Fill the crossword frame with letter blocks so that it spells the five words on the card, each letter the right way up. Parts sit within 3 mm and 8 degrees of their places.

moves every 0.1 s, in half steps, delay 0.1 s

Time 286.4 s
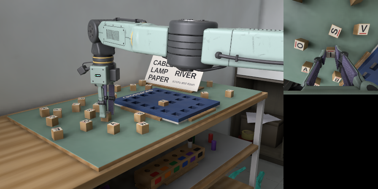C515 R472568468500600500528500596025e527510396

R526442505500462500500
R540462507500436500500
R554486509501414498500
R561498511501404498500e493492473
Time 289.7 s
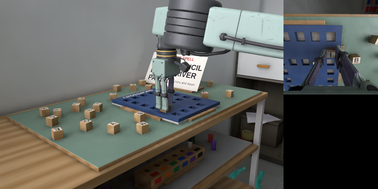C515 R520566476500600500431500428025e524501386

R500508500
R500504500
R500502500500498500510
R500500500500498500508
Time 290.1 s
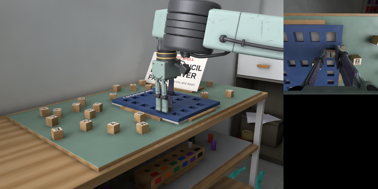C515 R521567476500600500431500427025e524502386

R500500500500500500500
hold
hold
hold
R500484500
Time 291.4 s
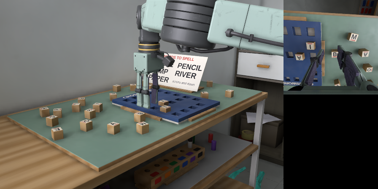C515 R504559463500600500435500424040e523498376

R411504427498492499500e498502456
R418510431498492499500
R426516439499494502500
R449516458499496502500
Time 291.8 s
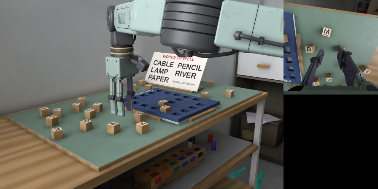C515 R486561448501600500440500420040e522499366

R475510478
R491504493
hold
R500500500
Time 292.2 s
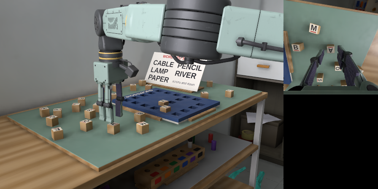C515 R481562444500600500441500419040e522501363

R500500500
R500502500
R502514501500498500500
R502526501
R502528501e498510499
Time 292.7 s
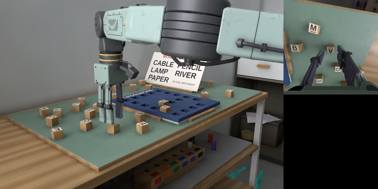C515 R481564443500600500442500419040e522502363

R502524501500500500476e501502498
R500518500e500504500
R500510500
hold
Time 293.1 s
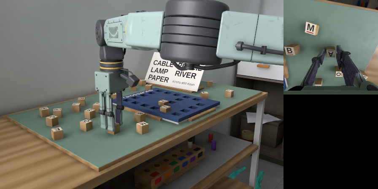C515 R481569444500600500442500419031e522503363

hold
hold
R500480500
R503458503
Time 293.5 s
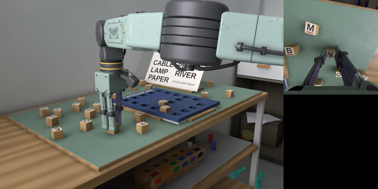C515 R481569443500600500442500419025e522504363

R520442512500502500500
R539442524500504500500e506464508
R566458540500504500500e504470514
R587484552501506498500e502484521
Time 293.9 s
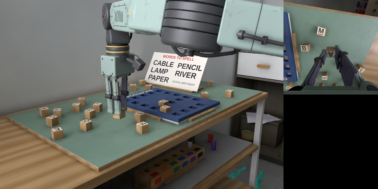C515 R487557447499600500440500420025e522498364

R596500559501508498500e501492532
R599502560500508500500e502494536
R601498560500506500500e503496540
R601498560501506498500e505494549
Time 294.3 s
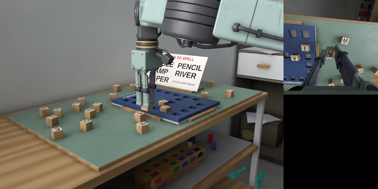C515 R508557460499600500436499423025e523495369

R599500562501508498500e507496556
R598502559500508500500e509498557
R587502552500506500500e510498553
R568506540501504498500e509500542
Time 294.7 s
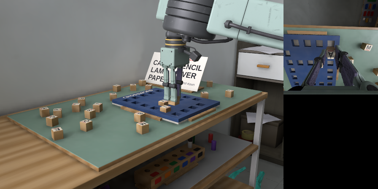C515 R529557472499600500432499426025e524494381

R539518524501504498500
R518530511
R503530503
R500522500
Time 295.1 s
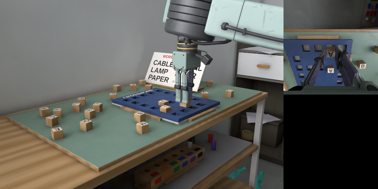C515 R537561477500600500431500428025e526496387

hold
hold
R500500500
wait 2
R500502500
R500504500
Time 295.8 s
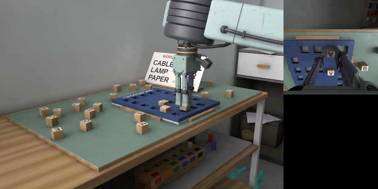C515 R537563477500600500431500428025e525497387

R500508500
R500510500
R500510500
R500510500
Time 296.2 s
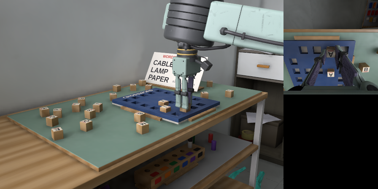C515 R537565477500600500431500428025e525498388

R500512500
R500512500
hold
R500502500500498500510
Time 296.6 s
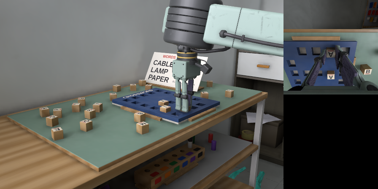C515 R537567477500600500431500428025e525500388

R500500500500498500508
hold
hold
hold
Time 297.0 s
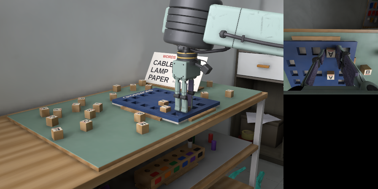C515 R537567477500600500432500427033e525500388

hold
R500486500
R498470499500502500507
R488462490e501476488
R476464476500502500500
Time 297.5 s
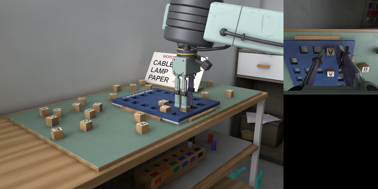C515 R536563477500600500431500428036e525499387

R448478450500506500500
R423494426500510500500e487500421
R403502410500510500500e489502407
R400502405500512500500e493506409
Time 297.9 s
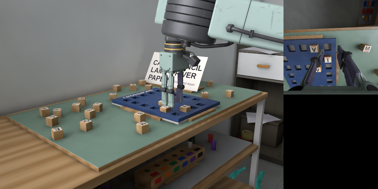C515 R523559464500600500427500431040e523496376

R404508408500512500500e497510416
R413516417500510500500e500510434
R443516444498506499500e501510459
R469510470
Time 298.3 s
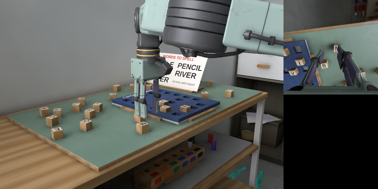C515 R504562446500600501422501437040e523498359

R488504490499502502500
R497502497
hold
hold
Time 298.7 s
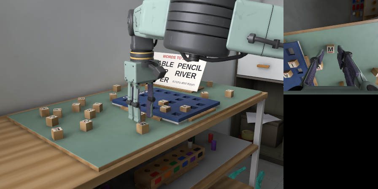C515 R501562444500600500421500438040e523499356

R502514501
R502526501
R500530500
R500524500500500500476
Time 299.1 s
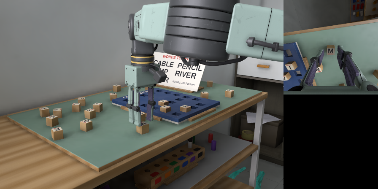C515 R502566444500600500422500438040e522500356

R500516500
R500510500
hold
hold
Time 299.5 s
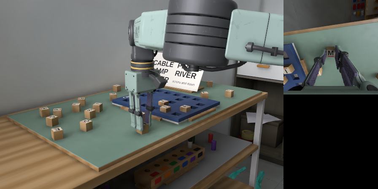C515 R502569444500600500421500438026e522502356

hold
R500480500
R503458503500504500500e503474503
R510442509500518500500
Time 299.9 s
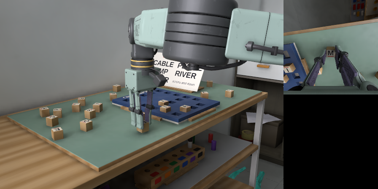C515 R502566444500600500421500438025e522502356

R520442518500538500500
R530462532500564500500
R542484543498584499500e498500537
R548498549498596499500e498504545
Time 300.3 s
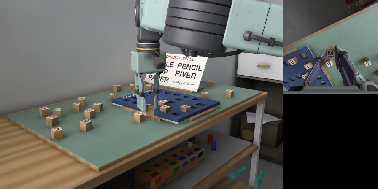C515 R507557449500600500405500470025e523498358

R549500547500598500500e498504543
R549500547501600498500e499508541
R549500547501600498500e499510546
R548500549502598501500e500514544
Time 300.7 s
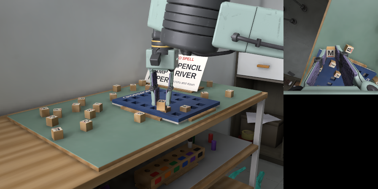C515 R517556459500600500409500541025e522498368

R548500549502600501500e502512544
R548500549500602500500e505510549
R549500547500598500500e507508550
R550500550500600500500e508510552
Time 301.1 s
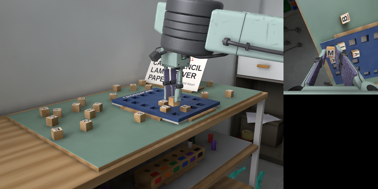C515 R528556469500600500460500592025e523501378

R549500547502600501500e510506553
R549500547502600501500e511506549
R547500547502596501500e513506549
R540502541500584500500e513506548
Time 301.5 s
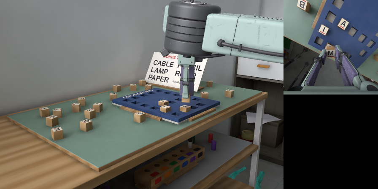C515 R538556480500600500532500595025e525502389

R532508532500566500500
R519518520500542500500
R508530509500518500500
R501530502
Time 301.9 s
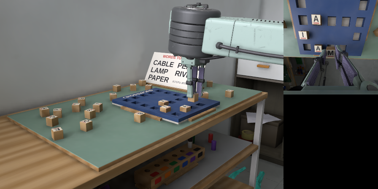C515 R544559486500600500568500573025e527504397

R500520500
hold
hold
hold
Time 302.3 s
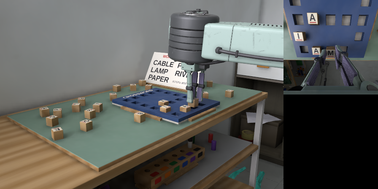C515 R544563486500600500568500573025e527507397

R501502498
R501502498500502500500
R501504498
R501504498
R500506500
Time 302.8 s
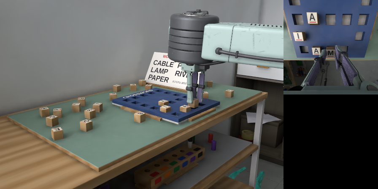C515 R544563485500600500569500572025e527507397

R500508500
R500510500
R500510500
R500510500
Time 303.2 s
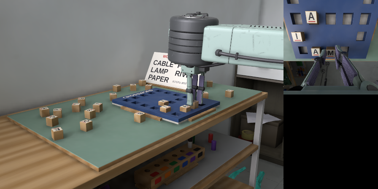C515 R544565485500600500569500572025e527508397

R500510500
R500508500
hold
R500500500500500500510
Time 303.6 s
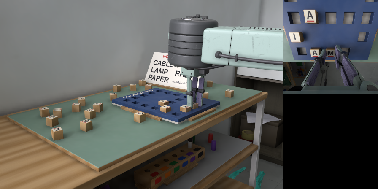C515 R544567485500600500569500572025e527510397

R500500500500500500508
hold
hold
hold
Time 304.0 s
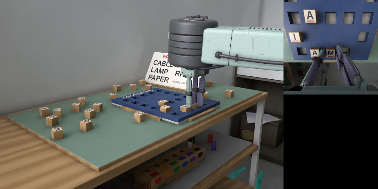C515 R544567485500600500569500572033e527510397

hold
R500486500e501486502
R500470500500500500507e502476501
R500462500
R491466502
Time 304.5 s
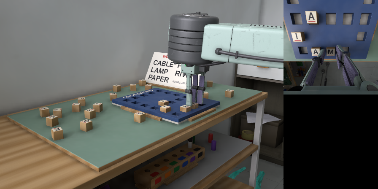C515 R544564485500600500569500572033e527507397

R466478509500498500500
R442492515
R415500515500496500500
R397502512500494500500e503496505
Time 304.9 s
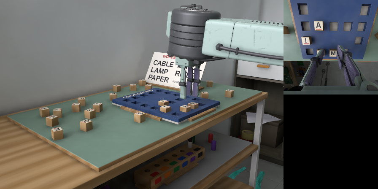C515 R538559487500600500568500573040e527505398

R395502495
R403500476502496501500
R410502451499494502500
R422502432499494502500e482498441
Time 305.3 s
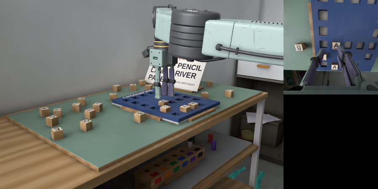C515 R516559486501600500566499575040e527506397

R432508418e479498427
R446514420500496500500
R463516441
R482510470
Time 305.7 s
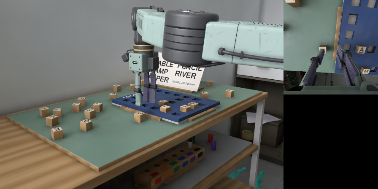C515 R501561470500600500563500578040e523507383

R495504488
hold
hold
hold
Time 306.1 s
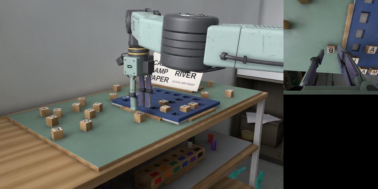C515 R499562466500600500563500578040e522508379

R499514502
R499528502
R499532502
R500524500502500501476
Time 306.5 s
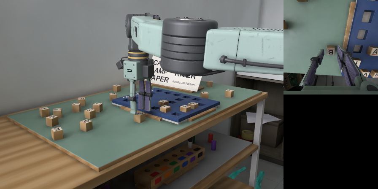C515 R499566466500600500563500578040e522509379

R500516500
R500508500500500500500
hold
hold
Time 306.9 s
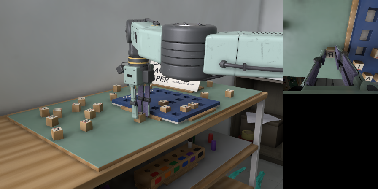C515 R499569466500600500563500578026e522512379

hold
R500480500e501484498
R502458501500496500500e501472504
R506440508500480500500e504466509
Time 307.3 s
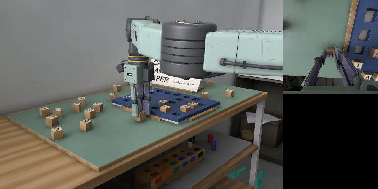C515 R499566467500600500563500578025e522511379

R512442516500462500500e505468518
R521460527500436500500e506478523
R530484534500414500500e506488529
R533498538500402500500e507496533
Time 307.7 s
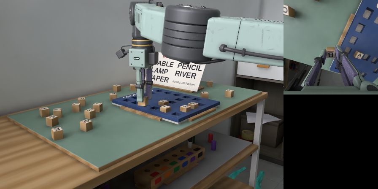C515 R502556471500600500531500595025e523504382

R532500540500400500500e509494534
R532500540500400500500e510494538
R533500538500398500500e510494536
R535500539500398500500e512494532
